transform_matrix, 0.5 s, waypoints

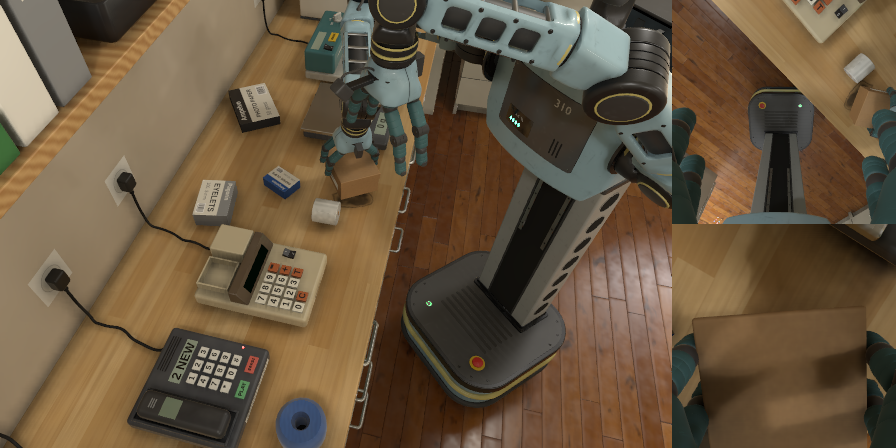R 362 -293 79, -7 -25 -97, -97 25 0, 97, tips 19 -58 132, 19 55 133, -19 60 132, -19 -56 133. L 475 -16 416, 0 0 -100, 0 -100 0, 112, tips 19 66 131, 19 -66 131, -19 -66 131, -19 66 131. Camera 831 438 920, -32 -54 -78, -86 51 0
right matrix: -0.243 -0.968 -0.068 0.362 -0.934 0.252 -0.252 -0.293 0.261 0.002 -0.965 0.079; gripper: 0.097; thumb: 0.019 -0.058 0.132; index: 0.019 0.055 0.133; middle: -0.019 0.060 0.132; ring: -0.019 -0.056 0.133
left matrix: 1.000 0.002 -0.001 0.475 0.002 -1.000 0.001 -0.016 -0.001 -0.001 -1.000 0.416; gripper: 0.112; thumb: 0.019 0.066 0.131; index: 0.019 -0.066 0.131; middle: -0.019 -0.066 0.131; ring: -0.019 0.066 0.131

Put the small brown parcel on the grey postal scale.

right matrix: -0.267 -0.961 -0.076 0.348 -0.927 0.277 -0.251 -0.315 0.262 0.004 -0.965 0.109; gripper: 0.082; thumb: 0.019 -0.049 0.135; index: 0.019 0.042 0.135; middle: -0.019 0.044 0.135; ring: -0.019 -0.042 0.136
left matrix: 1.000 0.003 -0.002 0.475 0.003 -1.000 0.001 -0.016 -0.002 -0.001 -1.000 0.416
